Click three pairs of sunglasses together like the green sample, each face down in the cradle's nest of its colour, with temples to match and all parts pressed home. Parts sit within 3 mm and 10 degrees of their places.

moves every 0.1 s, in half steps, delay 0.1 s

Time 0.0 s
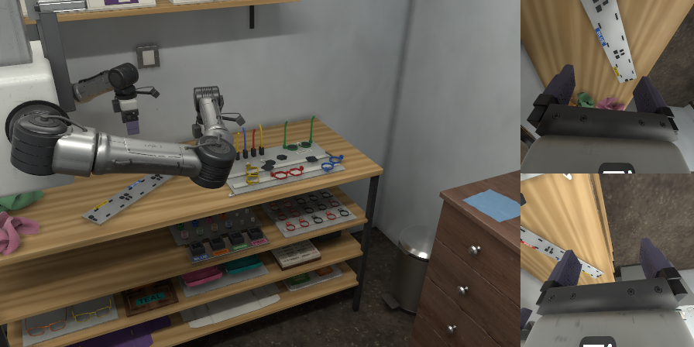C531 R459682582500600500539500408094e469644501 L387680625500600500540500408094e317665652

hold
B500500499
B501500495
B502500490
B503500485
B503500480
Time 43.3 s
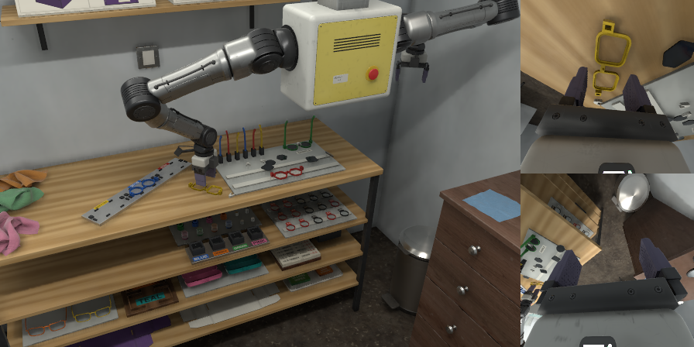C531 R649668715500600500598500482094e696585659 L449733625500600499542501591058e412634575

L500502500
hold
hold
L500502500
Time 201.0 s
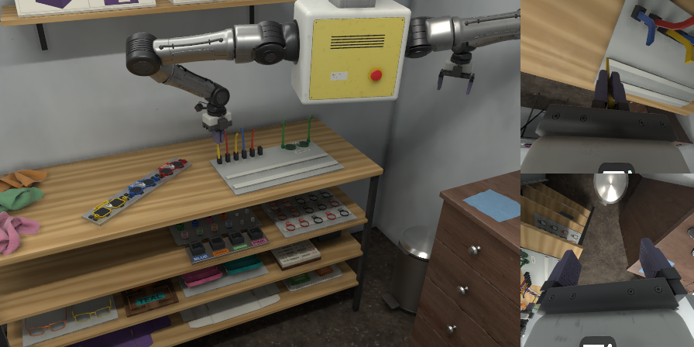C531 R684668687500600500589500455094e712585620 L456704645499600501580500560005e411606601

L397498421500488500500e516418444
L399498421500488500500
L398500423502488501500
L398500423501488503500
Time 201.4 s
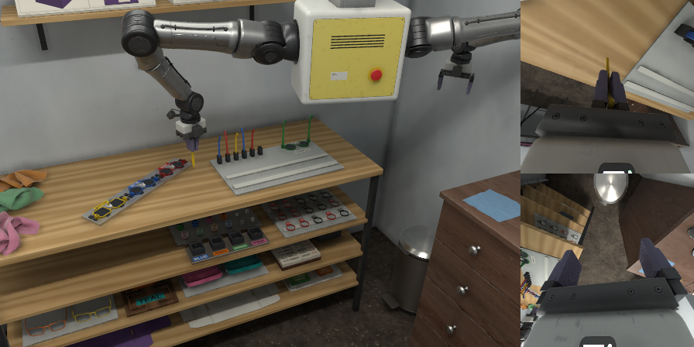C531 R684668687500600500589500455094e712585620 L435703629499600501575500566005e413588590

L400498424499488502500
L405498426500490500500
L411498433500490500500
L428498445500492500500
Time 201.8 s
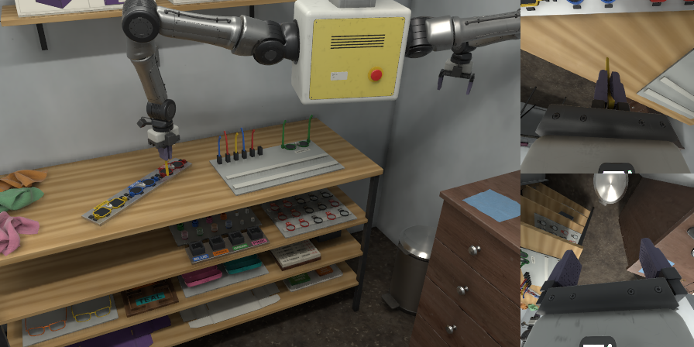C531 R684668687500600500589500455094e712585620 L414703612498600501569500572005e416579589

L447498462499494502500
L460498472501496503500
L464500473502496501500
L464500473500496500500
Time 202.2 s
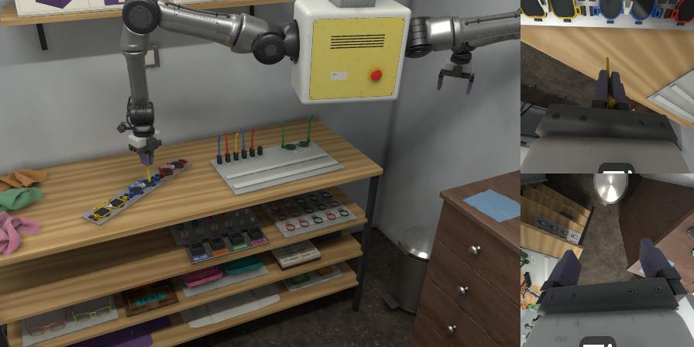C531 R684668687500600500589500455094e712585620 L402703603497600501565501576005e415576594

L465500474500496500500
L452498464500494500500
L437500449500492500500
L428500440500492500500
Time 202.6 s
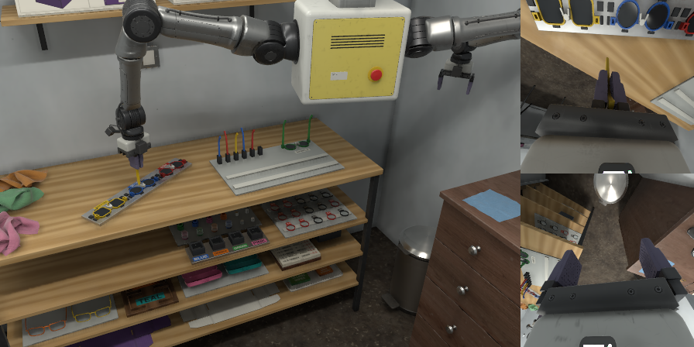C531 R684668687500600500589500455094e712585620 L393703597497600502563501578005e417579582

L420498439500492500500
L416498437500490500500
L423498441502490501500
L435498450501492503500
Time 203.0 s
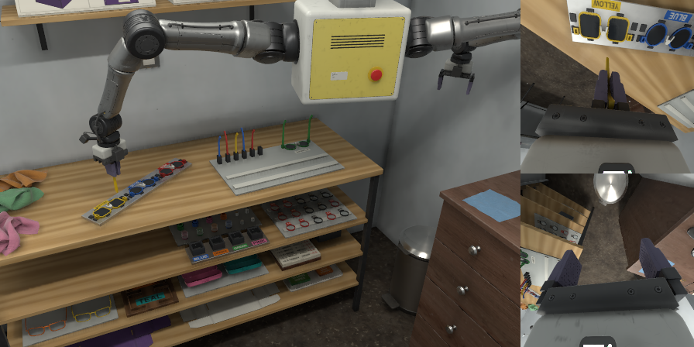C531 R684668687500600500589500455094e712585620 L377703584498600502557500582005e420587571

L449500463
L462500473499496502500
L475500483
L485500489
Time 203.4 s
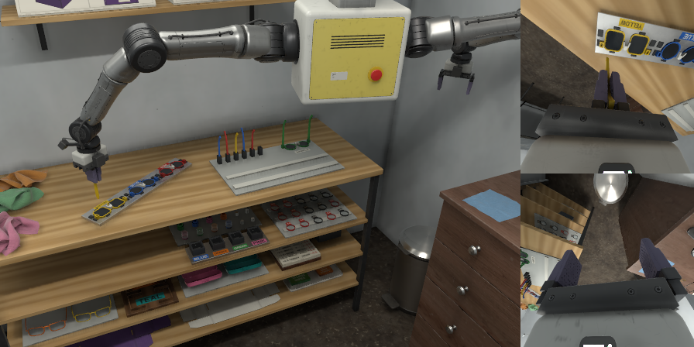C531 R684668687500600500589500455094e712585620 L366702575497600502554500584005e421595568

L493500495
hold
hold
hold
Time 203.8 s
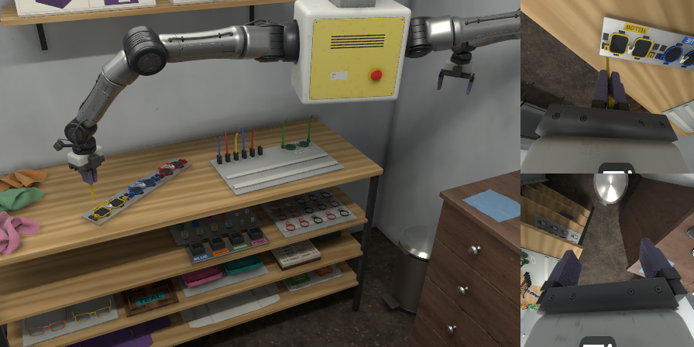C531 R684668687500600500589500455094e712585620 L364702573496600502553500585005e420596568

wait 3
L500514500499498497500
L498528499497498497500
L499534502499498497500
Re499500502 L499530502e503536493
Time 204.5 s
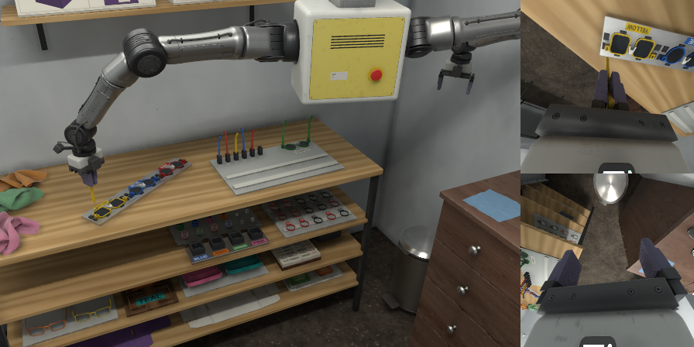C531 R684668687500600500589500455094e712585620 L363705573498600501552500585005e420599570

L497526501e520552463
L498530499e530566452
L503534499e528568460
L502532501e522560475
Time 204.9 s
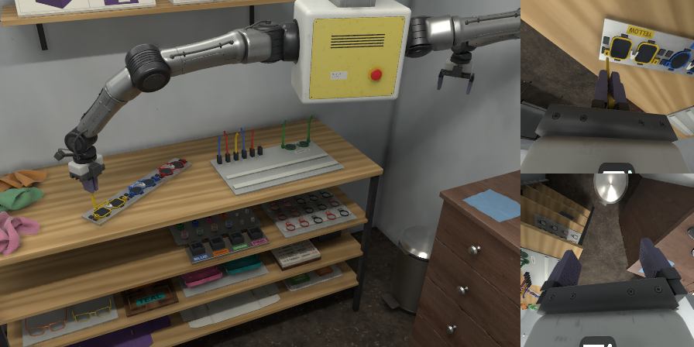C531 R684668687500600500589500455094e712585620 L363711573498600501552500586005e423609564

L500522500e514542487
L500514500e509526493
L500508500e507518494
L500508500e506516496
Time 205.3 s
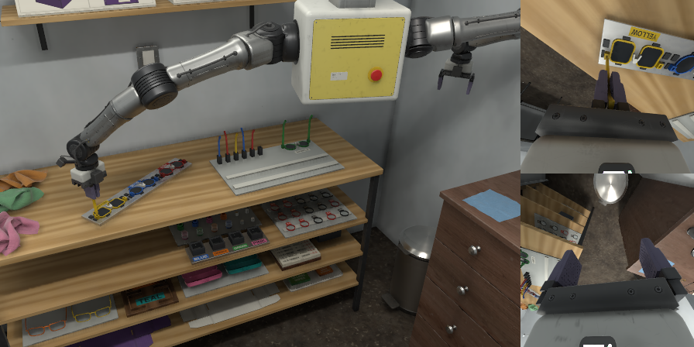C531 R684668687500600500589500455094e712585620 L364717573498600501552500586005e426619561

L500508500e506518496
L500510500e505518498
L500508500e505518498
L499506502e504510500
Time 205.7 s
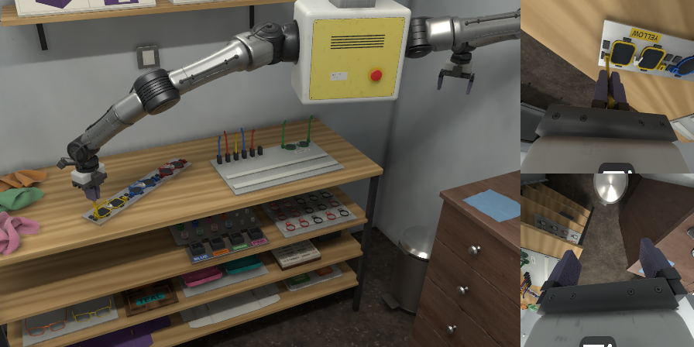C531 R684668687500600500589500455094e712585620 L363719573498600501552500586005e428622560

Le503506499
L500502500
hold
hold
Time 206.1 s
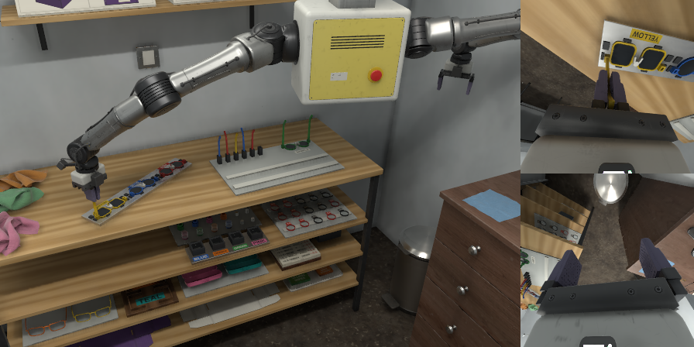C531 R683668687500600500589500455094e712585620 L363719573498600501552500585005e428624560

L500506500
L502512501
L502516501e506520501
L502518501e509524500
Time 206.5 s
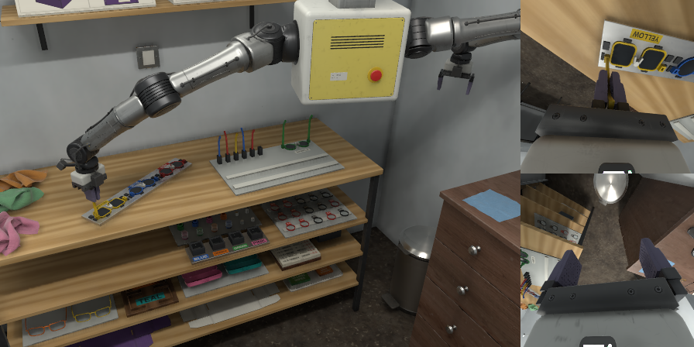C531 R683668687500600500589500455094e712585620 L363719573499600501552500585005e428624560

Le506520501
hold
L504510502
L504504502e504506495
